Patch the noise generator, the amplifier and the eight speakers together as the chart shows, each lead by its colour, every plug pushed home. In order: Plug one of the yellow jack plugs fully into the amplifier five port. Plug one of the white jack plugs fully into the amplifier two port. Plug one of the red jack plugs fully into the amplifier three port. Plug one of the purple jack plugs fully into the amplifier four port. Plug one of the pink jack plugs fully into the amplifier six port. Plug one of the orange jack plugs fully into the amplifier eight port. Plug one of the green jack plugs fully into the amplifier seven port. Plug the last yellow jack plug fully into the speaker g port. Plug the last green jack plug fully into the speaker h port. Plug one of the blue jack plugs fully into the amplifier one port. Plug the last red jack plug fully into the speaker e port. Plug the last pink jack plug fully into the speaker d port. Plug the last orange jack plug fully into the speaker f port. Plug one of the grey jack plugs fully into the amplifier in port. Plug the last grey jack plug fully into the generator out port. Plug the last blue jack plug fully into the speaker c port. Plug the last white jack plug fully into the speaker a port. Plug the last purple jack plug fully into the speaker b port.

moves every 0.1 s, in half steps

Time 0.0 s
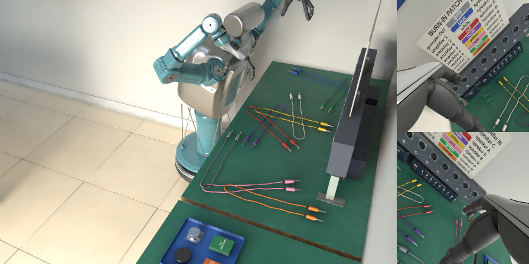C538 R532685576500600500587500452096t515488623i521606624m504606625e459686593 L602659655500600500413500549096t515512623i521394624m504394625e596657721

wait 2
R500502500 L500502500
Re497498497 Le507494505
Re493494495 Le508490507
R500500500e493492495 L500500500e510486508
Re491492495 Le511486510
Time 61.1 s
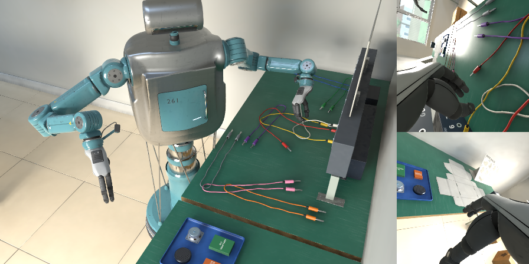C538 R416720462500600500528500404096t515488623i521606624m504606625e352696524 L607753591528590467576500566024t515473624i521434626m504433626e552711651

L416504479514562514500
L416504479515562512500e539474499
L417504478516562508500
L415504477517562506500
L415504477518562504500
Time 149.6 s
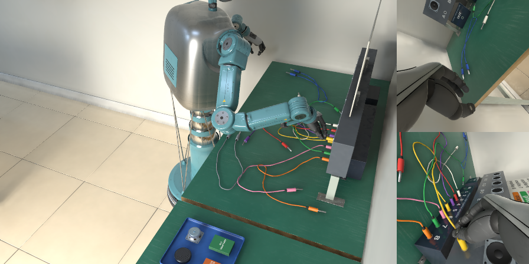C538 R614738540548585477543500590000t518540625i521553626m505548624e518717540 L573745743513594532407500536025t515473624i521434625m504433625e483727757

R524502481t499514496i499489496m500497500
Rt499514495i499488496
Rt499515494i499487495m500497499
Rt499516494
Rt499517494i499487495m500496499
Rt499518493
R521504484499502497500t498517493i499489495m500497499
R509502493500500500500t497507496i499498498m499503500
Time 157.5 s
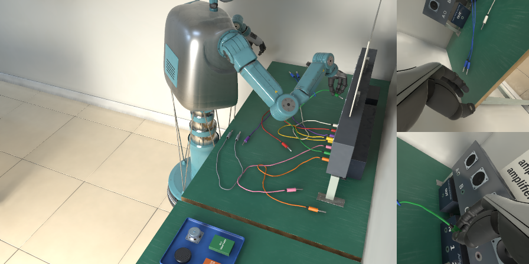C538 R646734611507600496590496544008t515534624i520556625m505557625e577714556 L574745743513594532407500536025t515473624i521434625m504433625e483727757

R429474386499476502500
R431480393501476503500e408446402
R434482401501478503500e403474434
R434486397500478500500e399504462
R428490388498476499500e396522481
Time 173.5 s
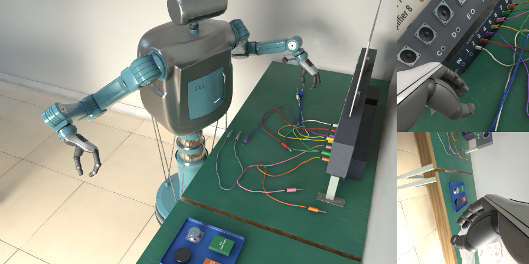C538 R393723482493585448599501487025t515527624i521567625m504567625e382713568 L627749653502600500420502560025t515473624i521434625m504433625e544717695

L508530610503444493500
L509536603504446495500
L507542590504454495500
L504548557503470497500
L502546524
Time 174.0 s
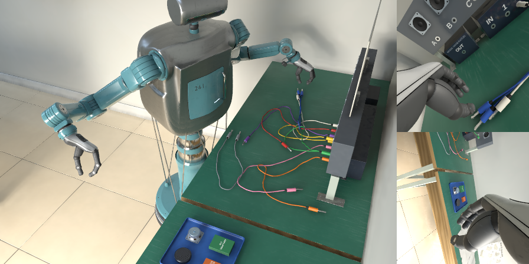C538 R393723482493585448599501487025t515527624i521567625m504567625e382713568 L629759677506600504403505522025t515473624i521434625m504433625e533722692

L500530504
hold
hold
hold
hold
L510516514500502500500
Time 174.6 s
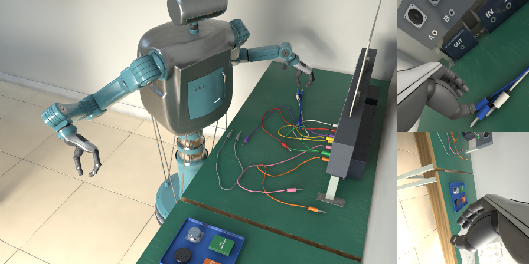C538 R393723482493585448599501487025t515527624i521567625m504567625e382713568 L629763678506600505402505521025t515473624i521434625m504433625e533723690

L518534526500506500500
L517542528500508500500
L513540522500506500500
L507536511
L503530503
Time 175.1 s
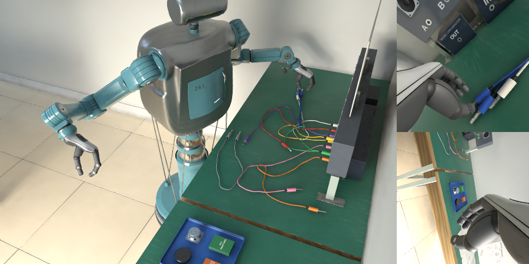C538 R393723482493585448599501487025t515527624i521567625m504567625e382713568 L633771683506600504403504526025t515473624i521434625m504433625e536723691

L500518500
hold
L493500502
L487498501
L484500503
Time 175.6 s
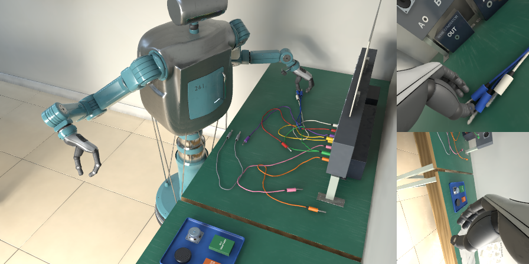C538 R393723482493585448599501487025t515527624i521567625m504567625e382713568 L632774684506600505403505526025t515473624i521434625m504433625e535724690

L484500503
L489500500
L497500497
L505500491
L510500485
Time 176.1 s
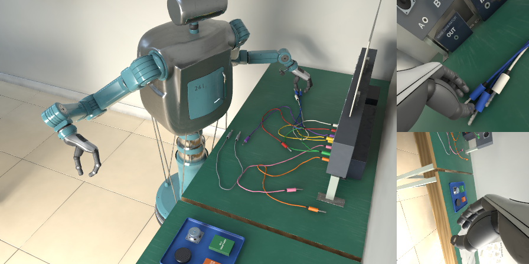C538 R393723482493585448599501487025t515527624i521567625m504567625e382713568 L630774683506600504403505526025t515473624i521434625m504433625e533724690

L507500481
L499500478
L496500477
L495500479
L494502483t500499500
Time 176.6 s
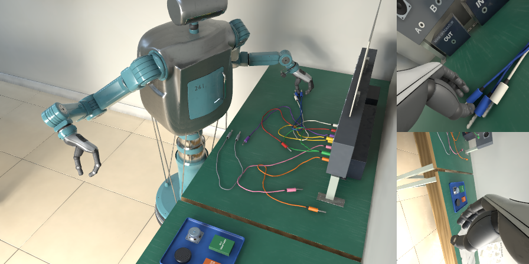C538 R393723482493585448599501487025t515527624i521567625m504567625e382713568 L630774678506600505403505526025t515473624i521434625m504433625e533725688

L493502485
L495504490
L497504497
hold
hold
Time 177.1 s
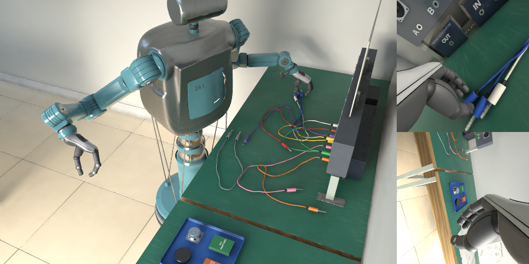C538 R393723482493585448599501487025t515527624i521567625m504567625e382713568 L629775676506600505403505526024t514472624i521434625m504433625e532726687

L497502497t502501501
L495500492
L493500489
L493502489
hold
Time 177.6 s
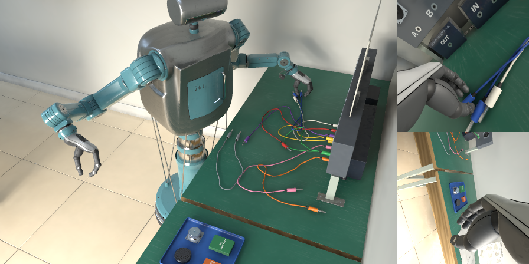C538 R393723482493585448599501487025t515527624i521567625m504567625e382713568 L628775674506600505403505526024t515472625i521434625m504433625e531727687

L499506497
hold
hold
Lt501497500i500502500m500503500
Lt501494500i500504500m500505500
Li500504500
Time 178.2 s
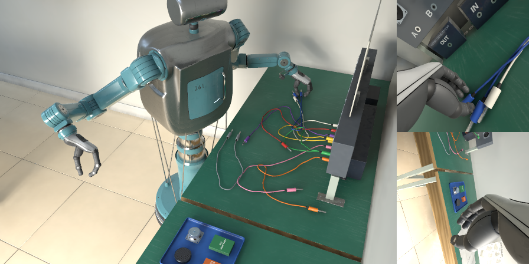C538 R393723482493585448599501487025t515527624i521567625m504567625e382713568 L628775673506600505403504526021t515472625i521435625m504436625e531727687

Lt501493499i500505500m500505500
Lt501492499i500505500m500505500
Li500505500m500505500
Li500505500m500505500
Lt500498500i500501500m500501500
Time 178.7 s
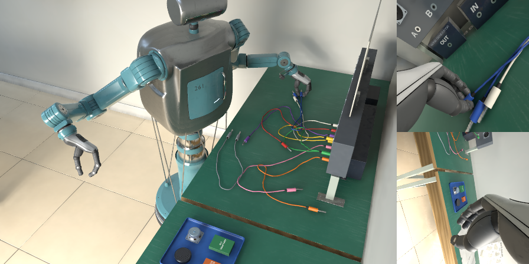C538 R393723482493585448599501487025t515527624i521567625m504567625e382713568 L628775673506600505403504526011t515467625i522441626m504442626e531727687

Lt501491497i499504498m500502499
Lt502484495i499508497m500503498
L499502502t502479492i499511495m500505497
L502486501t502481493
L502466501i499512495m501506497
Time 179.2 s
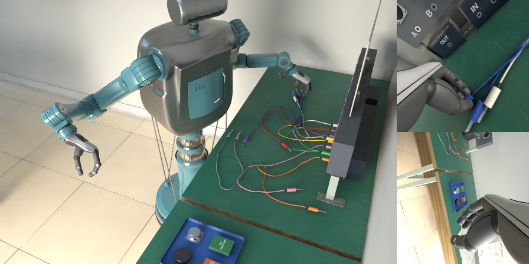C538 R393723482493585448599501487025t515527624i521567625m504567625e382713568 L628774673506600504403504525008t515465624i521442625m504442625e531726687

L500444500i499512496m501507497
L500436500
L500456500
hold
hold
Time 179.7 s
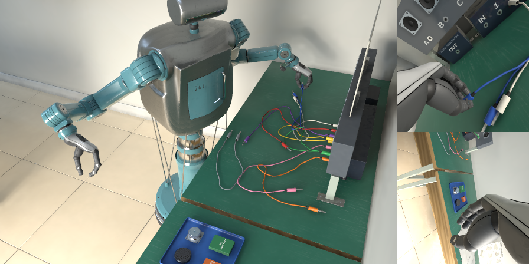C538 R393723482493585448599501487025t515527624i521567625m504567625e382713568 L628763674506600504403504526008t515465624i521442625m504442625e532724690

hold
L502498488500512500500
L504498472500524500500
L505496453500538500500e521488512
L505494440500550500500e532484516
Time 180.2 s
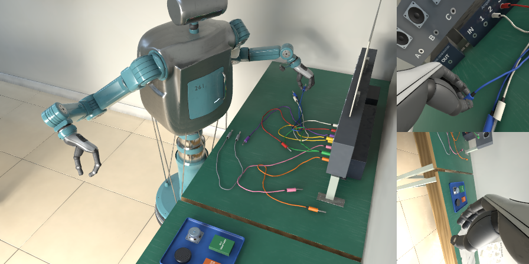C538 R393723482493585448599501487025t515527624i521567625m504567625e382713568 L628762668507600504409504541008t515465624i521442625m504442625e534722692

L506492432500560500500e544478519
L506494427500564500500
L506492426500564500500
L507492424500564500500
L509492424500564500500
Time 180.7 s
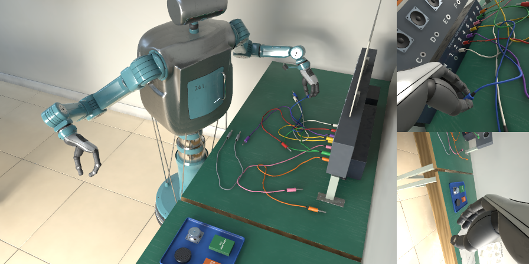C538 R393723482493585448599501487025t515527624i521567625m504567625e382712568 L630760647508600500450504586008t515465624i521442625m504442625e549716695

L508492426498564499500
L508492426498564499500
L506492426500564500500
L507492424500564500500
L509494424500562500500
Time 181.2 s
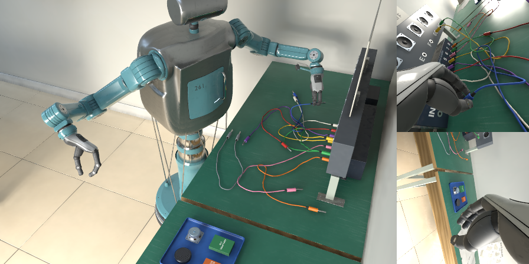C538 R393723482493585448599501487025t515527624i521567625m504567625e382712568 L632758627506600495506504600008t515465624i521442625m504442625e570711690

L513498426500560500500
L518504430498556499500
L531520439498542499500
L544534450500526500500
L544540463500514500500
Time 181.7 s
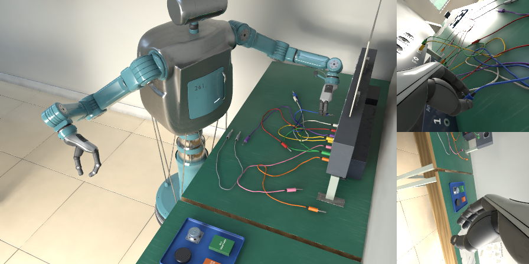C538 R393723482493585448599501487025t515527624i521567625m504567625e382712568 L640763611504600493543505590008t515465624i521442625m504442625e590709671

L538534473
L523522485
hold
hold
hold
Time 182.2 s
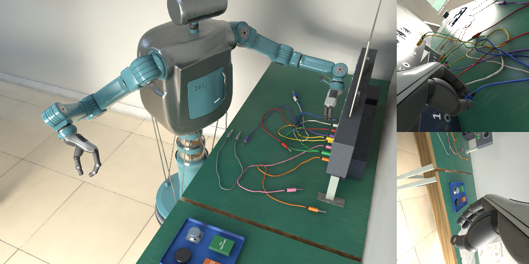C538 R393723482493585448599501487025t515527624i521567625m504567625e382712568 L644767609504600493544505590008t515465624i521442625m504442625e593710662

hold
L503498499500504500500
L504496500500506500500
L507498498502508501500
L508498496501508503500
L508498495
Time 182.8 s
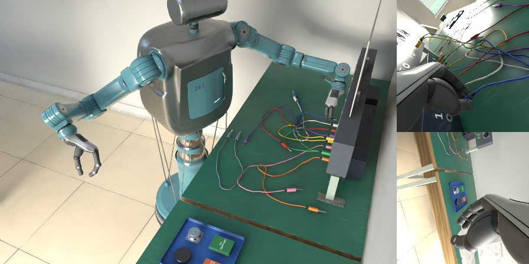C538 R393723482493585448599501487025t515527624i521567625m504567625e382712568 L645767608503600493548505587008t515465624i521442625m504442625e595709659

L510500495500504500500
L512500496
L511500493
L506500496
L503500499
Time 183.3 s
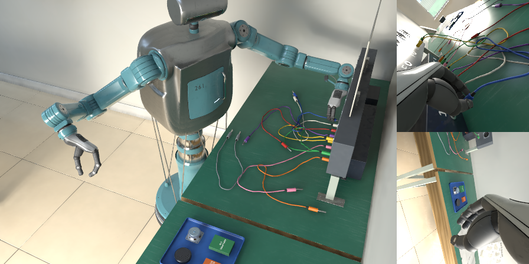C538 R393723482493585448599501487025t515527624i521567625m504567625e382713568 L647767607503600493550505586008t515465624i521442625m504442625e597708655

hold
hold
L508500496498500495500t502480493i499513495m500507497
L513500494496498492500t502479492i499514494m500508496
L514500492502498488500
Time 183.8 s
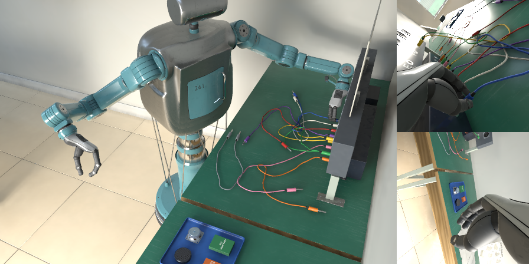C538 R393723482493585448599501487025t515527624i521567625m504567625e382712568 L649767606506599492549504587008t515465624i521442625m504443625e597708654

L510500491511500487500
L505498491521500484500
L502498490528500483500
L499500491530500481500
L500500494530500483500
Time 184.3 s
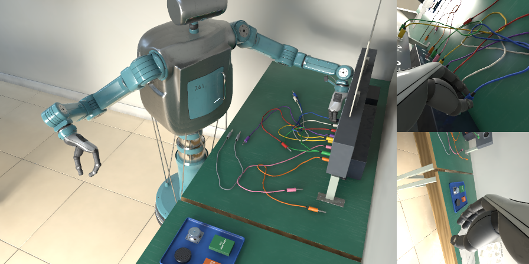C538 R393723482493585448599501487025t515527624i521567625m504567625e382712568 L650767605520597513549478585007t515465624i521443625m504443624e597708656

L501500496519500490500
hold
hold
L500498500t502484494i500511496m500505498
L500500500500500500500t500494499i500504499m500502500
L500500500t500501500i500499500m500499500
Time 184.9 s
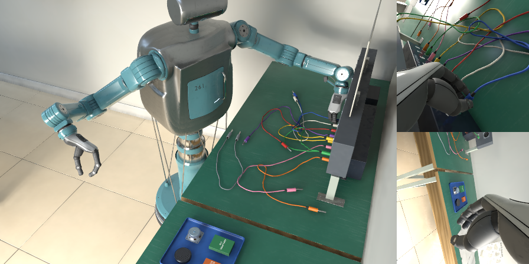C538 R393723482493585448599501487025t515527624i521567625m504567625e382712568 L650767605523595519548472583008t515465624i521442625m504443625e597708656

Lt500501500i499499500m500499500
L494500504493500495500t500502500i500498500m500498500
L489502507484502492500t500502500i500498500m500497500
L483504511477502487500t500503500i500497500m500496500
L482506513471502485500m500496500
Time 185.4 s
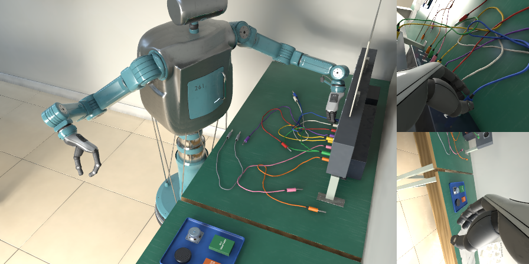C538 R393723482493585448599501487025t515527624i521567625m504567625e382712568 L648767606529595509547478585014t514469625i521439625m504441625e594709663

L480504514470502483500i500499500
L481504512468500482500i500499500
L481504512468500482500t501500500m500499500
L482506513470498483500
L485506512476498485500
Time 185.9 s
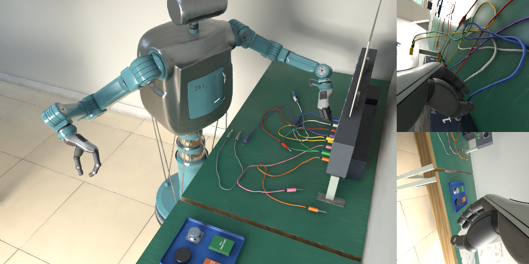C538 R393723482493585448599501487025t515527624i521567625m504567625e382713568 L644768608544588483545495589018t515470625i521437625m504437625e582712679

L488504510481498487500
L492502505489498494500
hold
L501502498500500500500
hold
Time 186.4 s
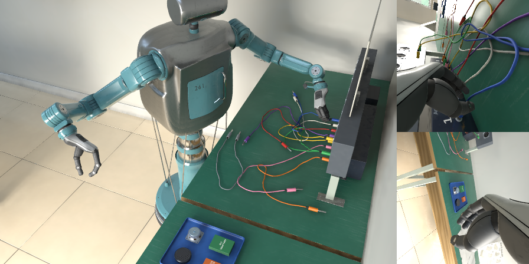C538 R393723482493585448599501487025t515527624i521567625m504567625e382713568 L642768609549584476544500590018t515470625i521437625m504437625e576715682

L500500500
hold
hold
L499500502
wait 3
Lt500494500i500505500m500504501
hold
Lt500494500i500505500m500505500
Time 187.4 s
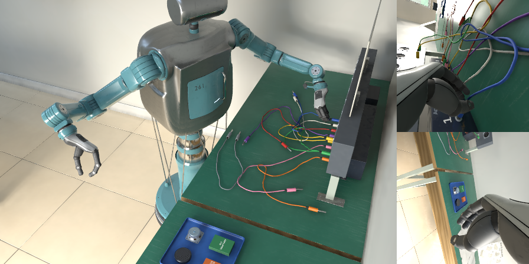C538 R393723482493585448599501487025t515527624i521567625m504567625e382712568 L642768609549584476544500590012t515466625i521440626m504440626e576715682

Lt500494500i500506500m500506500
Lt500495500i500505500m500506500
Lt500494500i500506500m500505500
Lt499494500i500506500m500506500
Lt499492499i500507498m500501499
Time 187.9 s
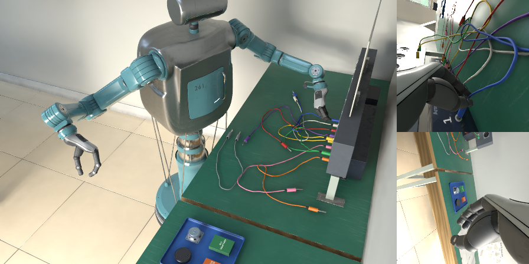C538 R393723482493585448599501487025t515527624i521567625m504567625e382712568 L642768609549584476544500590000t516462626i521446626m504447626e576715682

L500500500i500507498
Lt500488496i500508497m501504498
L506500496t500487495i499508497m500505499
L515500493
L523500489t499489496m500503499
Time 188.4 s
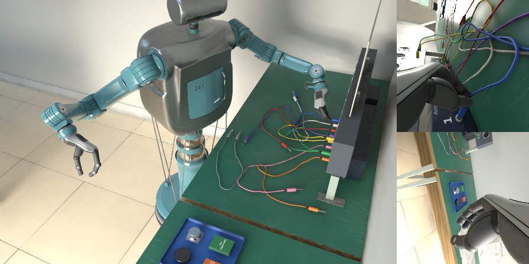C538 R393723482493585448599501487025t515527624i521567625m504567625e382712568 L643768609548584476544500590000t516461626i521448626m504450625e576715681

L530500488
L535500485
L538498484
L532500488
L528498493
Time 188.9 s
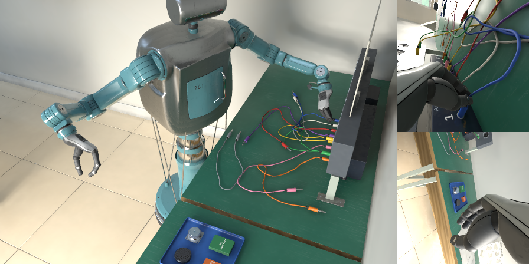C538 R393723482493585448599500487025t515527624i521567625m504567625e382712568 L646768606547585476544500590000t517459625i521449626m504451624e580715677

hold
Lt499490497
hold
L525498495t499489496
L514498497499498497500t498495498i500503499m500497501
L500498500500500500500t498506499i500493500m500489501
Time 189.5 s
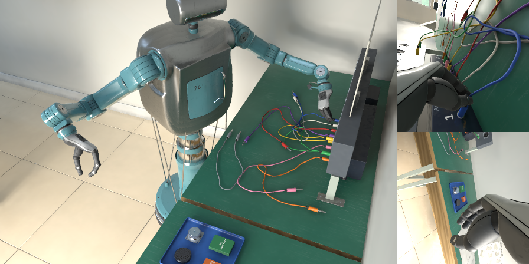C538 R393723482493585448599500487025t515527624i521567625m504567625e382713568 L646768606547585477544500590000t517459625i521449626m504450624e580715677

L498500499t498513500i500484501m500485502
Lt497515500i500483500m500486501
Lt497512500i500490499
Lt499505500i500498499
Lt500501500
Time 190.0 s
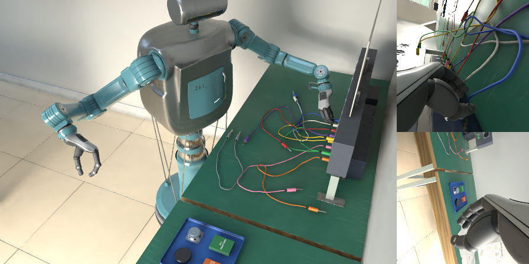C538 R393723482493585448599501487025t515527624i521567625m504567625e382712568 L646768606547585477545500590026t515474624i521433625m504434625e580715678

L497496501t500499500
L492480504
L484460509t500499500
L468448516
L451440522
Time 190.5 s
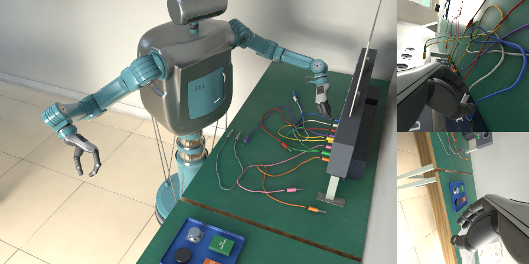C538 R393723482493585448599501487025t515527624i521567625m504567625e382712568 L641759609547585477544500590025t515473624i521434625m504434625e578712683

L435422525502500505500
L427404524506500513500
L432392515508500518500
L445392505511500523500
L462410499509500521500
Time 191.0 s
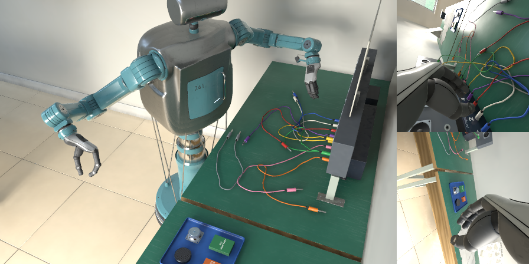C538 R393723482493585448599501487025t515527624i521567625m504567625e382713568 L624734613536592483544500590024t515473624i521434625m504434625e574702694

L475436499507500515500
L485466499
hold
L500498500501502503500
hold
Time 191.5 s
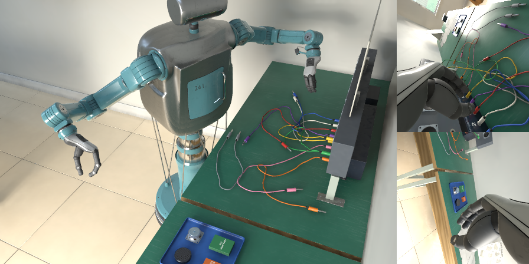C538 R393723482493585448599501487025t515527624i521567625m504567625e382713568 L621728613530594485545500589024t515473624i521434625m504434625e577698694

L500500500500500500500
B500500502
B500500508
B499499516
B499498525
